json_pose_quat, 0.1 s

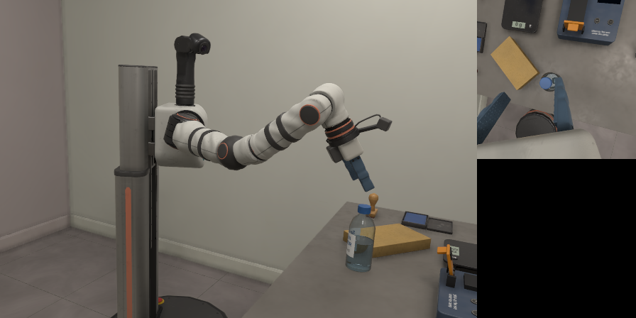R 534 -491 967, 51 -1 -86, 1 -100 2, 96. Camera 261 -1384 1197, -2 98 -20, 100 3 4
{"arm": {"position": [0.534, -0.491, 0.967], "rotation": [0.008, 0.964, 0.006, 0.264], "gripper": 0.096}}

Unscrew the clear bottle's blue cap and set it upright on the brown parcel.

{"arm": {"position": [0.540, -0.486, 0.962], "rotation": [0.003, 0.966, -0.013, 0.260]}}
